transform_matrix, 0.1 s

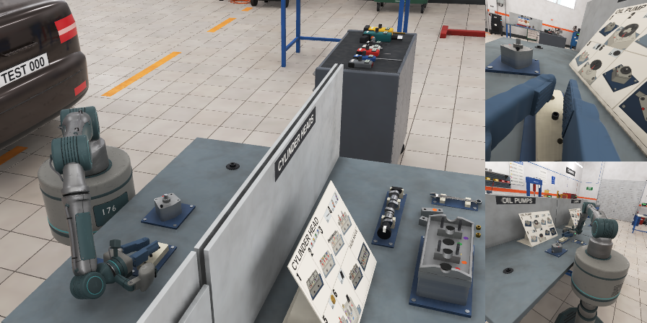R 548 -89 63, -14 99 -6, 99 14 -8, 16. Base. Camera 1766 -834 1076, -65 60 -46, 70 72 -4
matrix: 0.066 0.987 -0.144 0.548 0.073 0.139 0.988 -0.089 0.995 -0.076 -0.063 0.063; gripper: 0.016
base: 0.000 0.000 0.000

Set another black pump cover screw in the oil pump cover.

matrix: 0.065 0.989 -0.136 0.549 0.071 0.131 0.989 -0.088 0.995 -0.074 -0.062 0.055; gripper: 0.015
